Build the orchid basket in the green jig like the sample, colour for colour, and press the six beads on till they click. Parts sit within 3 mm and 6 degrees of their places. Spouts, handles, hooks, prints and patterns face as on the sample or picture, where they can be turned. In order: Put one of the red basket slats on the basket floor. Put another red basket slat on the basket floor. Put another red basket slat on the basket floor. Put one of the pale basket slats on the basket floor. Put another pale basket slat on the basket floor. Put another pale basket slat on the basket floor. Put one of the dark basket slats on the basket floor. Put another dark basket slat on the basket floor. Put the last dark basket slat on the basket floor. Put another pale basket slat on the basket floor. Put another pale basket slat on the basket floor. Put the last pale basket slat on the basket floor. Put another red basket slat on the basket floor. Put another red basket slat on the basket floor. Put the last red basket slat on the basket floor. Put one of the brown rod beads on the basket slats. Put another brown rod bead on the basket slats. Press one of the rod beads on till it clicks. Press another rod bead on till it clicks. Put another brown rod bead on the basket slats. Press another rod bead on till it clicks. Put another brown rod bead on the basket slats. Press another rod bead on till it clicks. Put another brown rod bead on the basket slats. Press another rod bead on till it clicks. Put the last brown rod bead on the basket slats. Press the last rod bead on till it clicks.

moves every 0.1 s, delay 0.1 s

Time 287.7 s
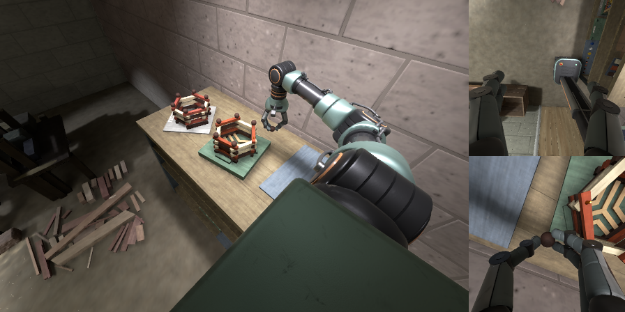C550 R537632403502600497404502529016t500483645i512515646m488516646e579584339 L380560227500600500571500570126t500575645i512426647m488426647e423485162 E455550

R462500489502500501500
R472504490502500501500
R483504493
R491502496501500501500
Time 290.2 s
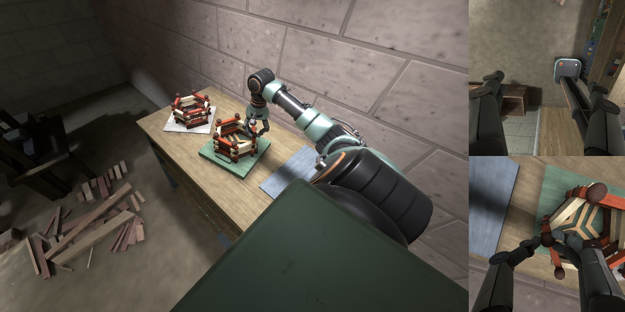C550 R523636396500600500404500529016t500483645i512515646m488516646e574593337 L380560227500600500571500570126t500575645i512426647m488426647e423485162 E455550

R501502499
hold
hold
hold
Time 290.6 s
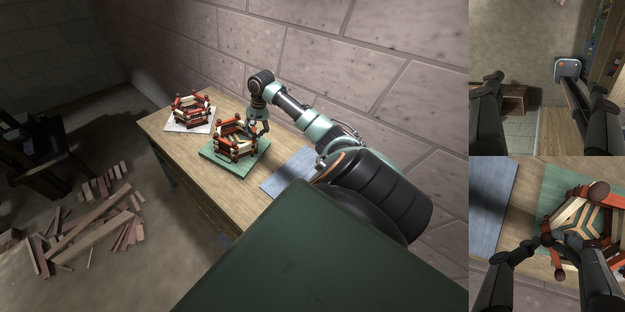C550 R523637396500600500404500529016t500483645i512515646m488516646e574593337 L380560227500600500571500570126t500575645i512426647m488426647e423485162 E455550

R500502498
R500505498t500506498i500496499m500496499
Rt500502500i500499500m500499500
Rt500499500i500501500m500501500
R501500499t500498500i500502500m500502500
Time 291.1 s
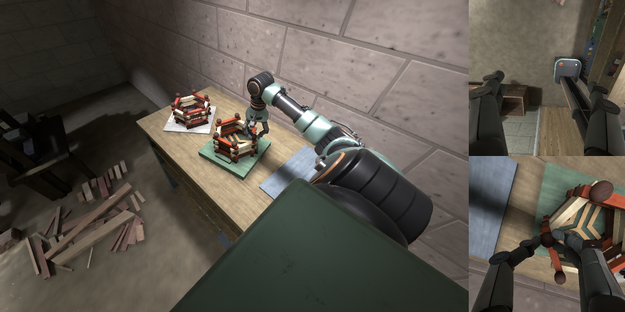C550 R523638396500600500404500529016t500483645i512516646m488516646e573594336 L380560227500600500571500570126t500575645i512426647m488426647e423485162 E455550

Rt500497500i500502500m500502500
hold
Rt500499500
hold
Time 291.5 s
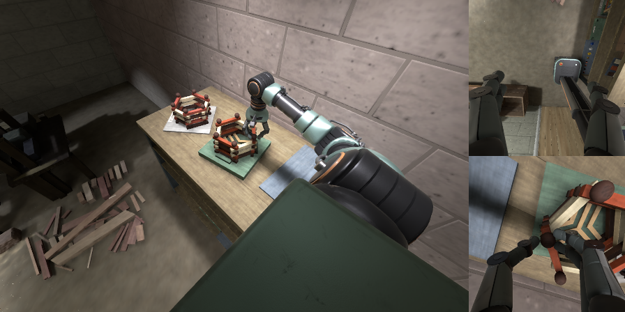C550 R523639396500600500404500529022t500479645i512518647m488519647e573594336 L380560227500600500571500570126t500575645i512426647m488426647e423485162 E455550

R500498498
R501493498
R501488499t500504500i500496500m500496500
R501487499i500495500m500495500
